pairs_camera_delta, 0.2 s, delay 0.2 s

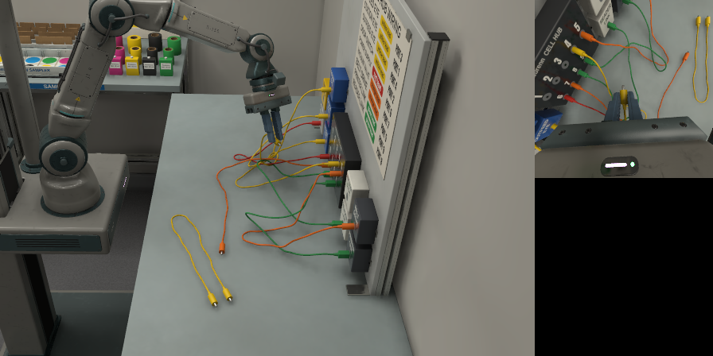R 20 -105 1491, 21 96 21, -83 29 -48, 13. Base. Camera 968, 4 -81 -59

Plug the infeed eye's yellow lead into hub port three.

position x=+39 y=+11 z=+6 rotation rx=+2.0 ry=-26.3 rz=-19.0 grip=-13 | base forward=+0 left=+0 turn_left=+0.0
